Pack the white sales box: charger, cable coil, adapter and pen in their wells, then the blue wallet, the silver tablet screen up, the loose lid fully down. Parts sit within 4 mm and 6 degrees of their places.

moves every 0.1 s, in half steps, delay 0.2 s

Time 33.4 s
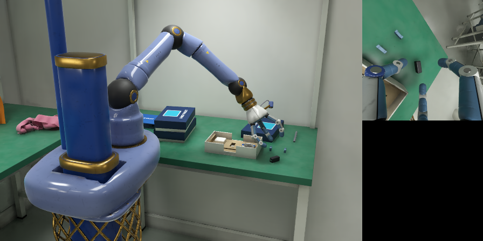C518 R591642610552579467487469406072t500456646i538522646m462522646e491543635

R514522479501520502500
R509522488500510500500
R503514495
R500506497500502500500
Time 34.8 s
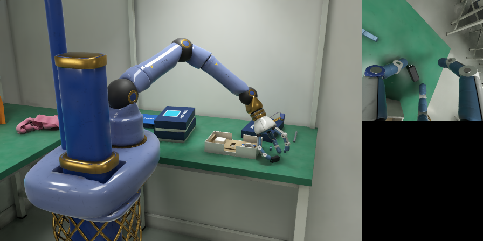C518 R595653602544580459469471410072t500456646i538522646m462522646e500556635

R500504500
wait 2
Rt500509500m509495500
Rt500515500m509494501
Rt500514500m509494501
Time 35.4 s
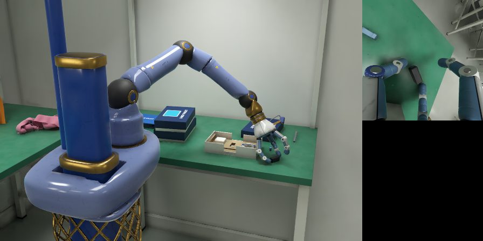C518 R595656602544580459469471410072t500456646i538522646m462522646e501558635

Rm508495500
hold
Rt500504500m510494498
Rt500506499m511492497
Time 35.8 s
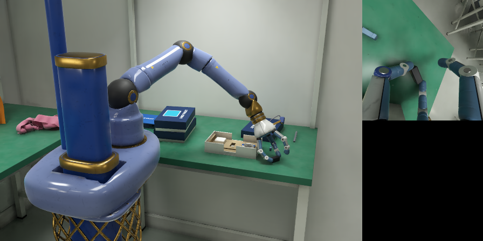C518 R595655602544580459469471410057t500470647i538522646m471517647e501558635

Rt500508499m511491497
Rt500510498m510488496
Rt500511497m508486496
Rt500512495m507483494
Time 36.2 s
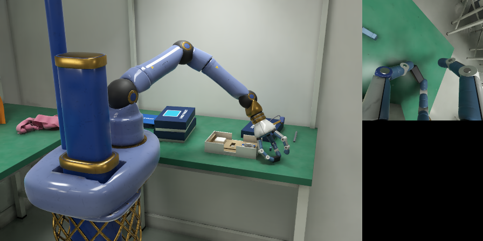C518 R595655602544580459469471410054t500470648i538522646m476517647e501558635

hold
R499498498
R500484500
R500470500
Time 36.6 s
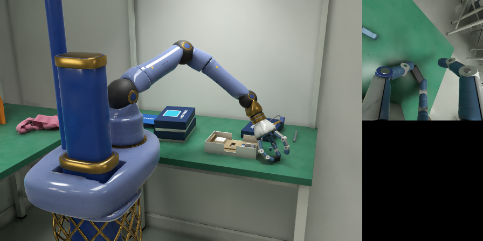C518 R595655602544580459469471410054t500471647i538522646m474516647e501558635

R500468500
R500474500
R500484500
hold
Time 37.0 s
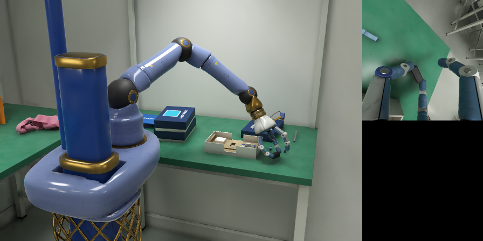C518 R595650602545580459469471410054t500471647i538522646m473516647e499555635

hold
hold
R487486510501494502500
R473472524504488502500
